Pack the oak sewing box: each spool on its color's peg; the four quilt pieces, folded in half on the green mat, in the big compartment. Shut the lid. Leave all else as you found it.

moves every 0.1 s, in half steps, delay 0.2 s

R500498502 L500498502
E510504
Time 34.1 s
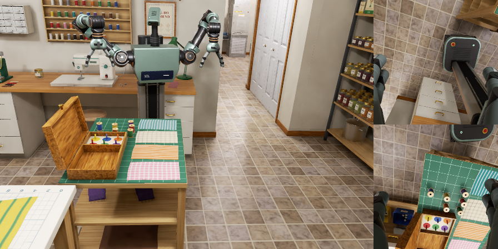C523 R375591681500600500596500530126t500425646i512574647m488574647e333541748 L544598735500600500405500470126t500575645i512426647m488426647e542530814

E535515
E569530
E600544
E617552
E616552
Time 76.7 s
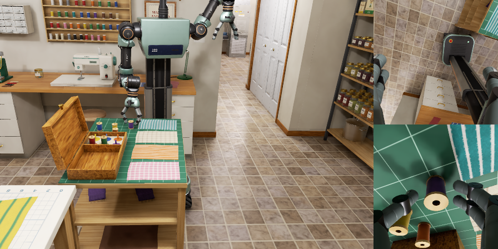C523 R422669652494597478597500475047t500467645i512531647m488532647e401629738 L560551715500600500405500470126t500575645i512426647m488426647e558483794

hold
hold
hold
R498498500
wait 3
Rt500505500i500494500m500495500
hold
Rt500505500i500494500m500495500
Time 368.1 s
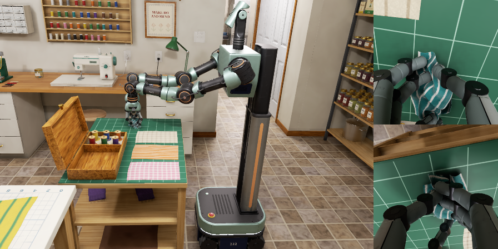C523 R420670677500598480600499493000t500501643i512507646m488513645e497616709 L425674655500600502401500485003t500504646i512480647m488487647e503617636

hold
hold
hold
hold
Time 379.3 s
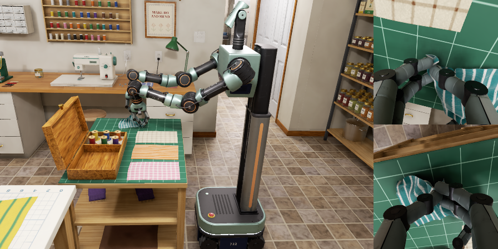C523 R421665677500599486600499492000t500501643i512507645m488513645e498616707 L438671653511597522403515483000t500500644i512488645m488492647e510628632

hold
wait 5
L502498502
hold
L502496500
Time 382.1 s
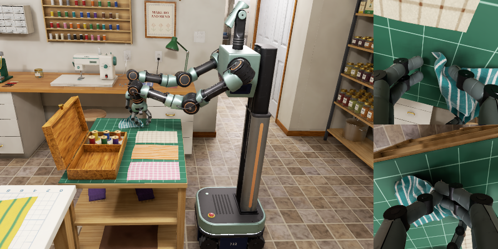C523 R421665677501599486600498492000t500501643i512507645m488513645e498616707 L439669653512596524403516484034t500526645i512475646m488475647e511630632

L494478498498500502500
L494476498
L494476498498500502500
L492478498498500502500
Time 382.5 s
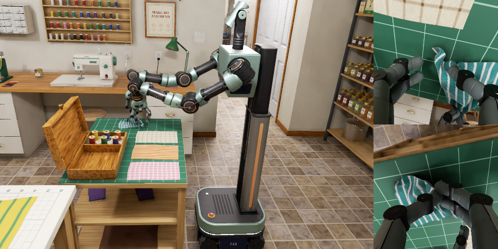C523 R421665677501599486600498492000t500501643i512507645m488513645e498616707 L438665653511597523402515484034t500526645i512475646m488475647e510629632

L490478497498500502500
L488482497496500502500
L488486497494500502500
L486488499492502504500
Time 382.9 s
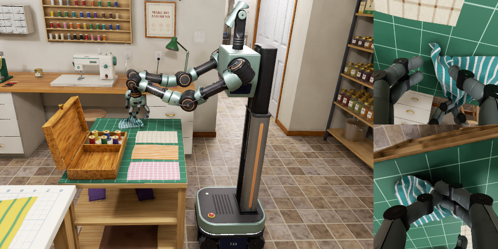C523 R421665677501599486600498492000t500501643i512507645m488513645e498616707 L436661652510597521402513484034t500526645i512475646m488475647e507626632

L482490499490502505500
L482492501490500505500
L480496501492500506500
L482496499492500506500
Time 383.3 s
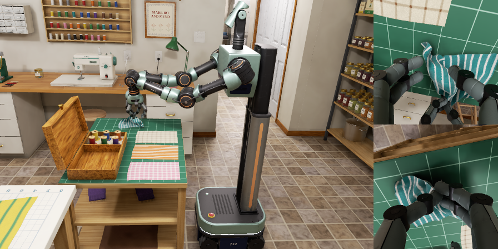C523 R421665677501599486600498492000t500501643i512507645m488513645e498616707 L432659651507599515402510484034t500526645i512475646m488475647e505622632

L484496499492500506500
L490496499
L496498500498500502500
hold
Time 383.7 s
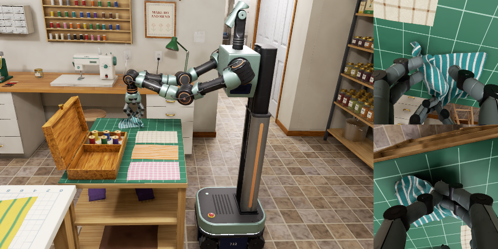C523 R421665677501599486600498492000t500501643i512507645m488513645e498616707 L428658651504599509402506483034t500526645i512475646m488475647e503617634

hold
hold
R500498498 B498499500
R496498492 B496496500
R495496488 B494494500
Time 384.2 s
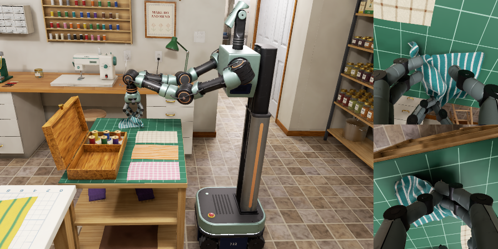C523 R421665677501599486600498492000t500501643i512507645m488513645e498616707 L427658651504600509402505483034t500526645i512475646m488475647e503617634

R495494490 B494493500
R494496492 B494494500
R496498494 L502498500 B496496500
hold
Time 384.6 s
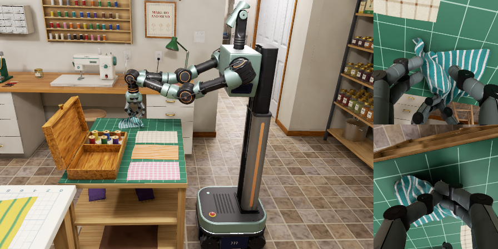C523 R421665677501599486600498492000t500501643i512507645m488513645e497611708 L430658654504600509402505483034t500526645i512475646m488475647e505617636

hold
hold
hold
hold
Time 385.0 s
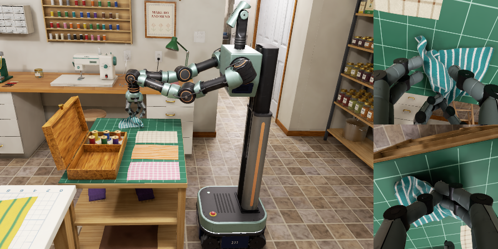C523 R421665677501599486600498492000t500501643i512507645m488513645e497608709 L430658655504600509402505483034t500526645i512475646m488475647e505616637

hold
L504500502m500501500
R504498500498500500500 L502504502t500496499i500503499m500504499
R504500502494500502500 L500508504498498502500t500499500i500500501m500501500
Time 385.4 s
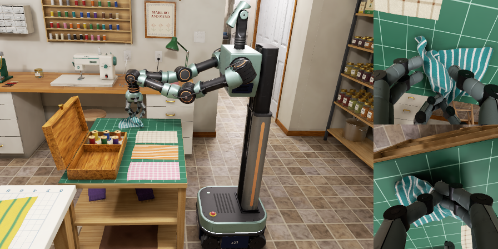C523 R421665677501599486600498492000t500501643i512507645m488513645e497608709 L430658655504600509402505483034t500526645i512475646m488475647e505616637

R506502504492500502500 L498512506496496504500t500496499i500503499m500503499
R506504504490500501500 L500516508494496504500t500501500i500500501m500499500
R504502504490500503500 L499518510494498502500
R504502504490500503500 L497520510494498502500t500501501
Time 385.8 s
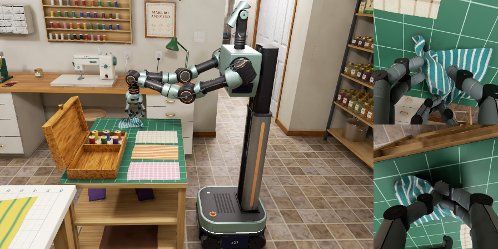C523 R421665677500598482600498492000t500501643i512507645m488513645e498611710 L429661655502600507402503481029t500523645i512477646m488477646e506617638

R504502502490500501500 L498518508496496504500
R504502502490500501500 L500520506496496504500
R504502502492500502500 L500522504
L502520502498500502500
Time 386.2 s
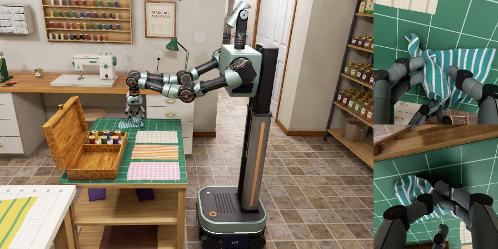C523 R421666678499597475600499492000t500501643i512507645m488513645e499615712 L428665657500600503402501479031t500524646i512476647m488476646e506616639

L502520500
L504520500
L504516498
L504510498
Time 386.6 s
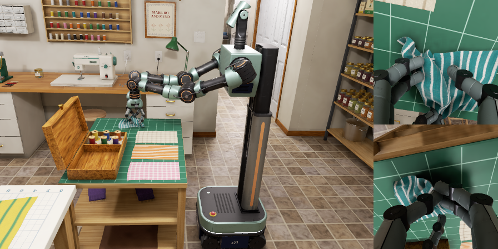C523 R421667678498596472600499492000t500501643i512507645m488513645e500617713 L428670658500600502402500478031t500524646i512476647m488476646e506616640

L504506500
hold
hold
hold
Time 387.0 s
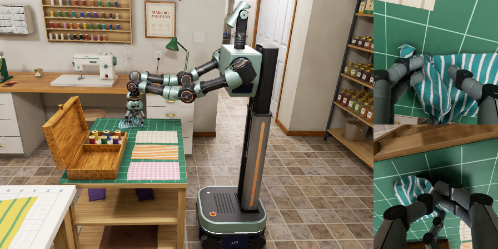C523 R421667678498596472600499492000t500501643i512507645m488513645e500617713 L428673658500600502402500478031t500524646i512476647m488476646e506617640

L504498498
hold
L504498496
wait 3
L504500500
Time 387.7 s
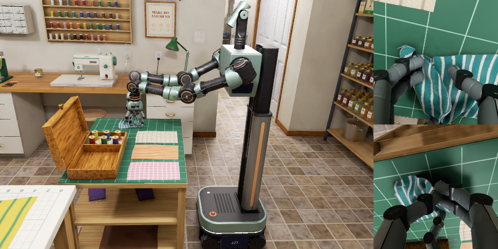C523 R421667678498596472600499492000t500501643i512507645m488513645e500617713 L428673658500600502402500478031t500524646i512476647m488476646e507617639

L504502500
L504506500
L504506498i500500499
L504508498
hold
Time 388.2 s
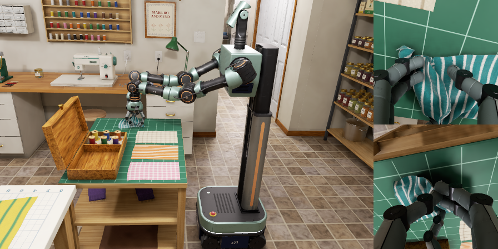C523 R421667678498596472600500492000t500501643i512507645m488513645e500617713 L428674658500600502402500478031t500524646i512476647m488476646e507617639

hold
Li500500501
Lm500500501
Lt500501500
hold
Li500500501m500499501
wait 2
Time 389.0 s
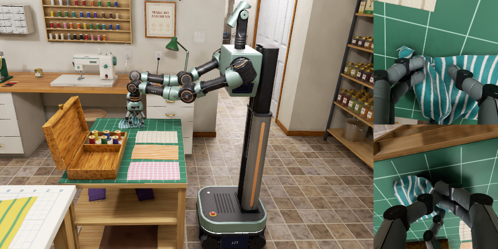C523 R421667678498596472600500492000t500501643i512507645m488513645e500617713 L428674658500600502402500479031t500525646i512477646m488477646e506617639

Lt500495500i500504501m500505501
Lm500505500
Lt500495500i500505500m500505500
Lt500495500i500506500m500506500
Lt500495500i500501500m500506500
L500508498t500495500m500506500
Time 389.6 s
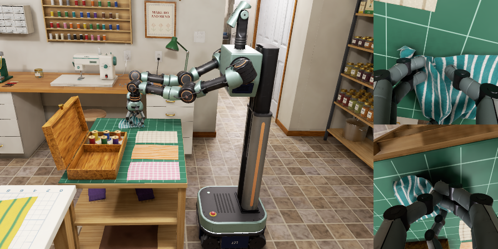C523 R422667678498596472600500492000t500501643i512507645m488513645e500617713 L428674658500600502402500479024t500520646i512478647m488481647e506616639

Lt500495500m500506500
Lt500495500m500506500
Lt500495500m500506500
Lt500495500m500506500
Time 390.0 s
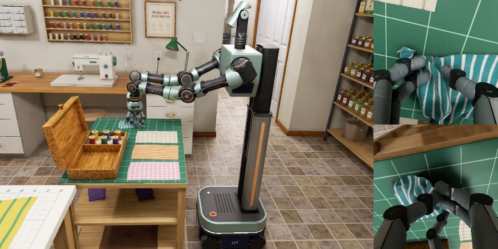C523 R422667678498596472600500492000t500501643i512507645m488513645e500617713 L428674658500600502402500479016t500515646i512479647m488486647e506616639

Lt500494500m500501499
Lt500494500
Lt500494499
Lt500494499i500501500
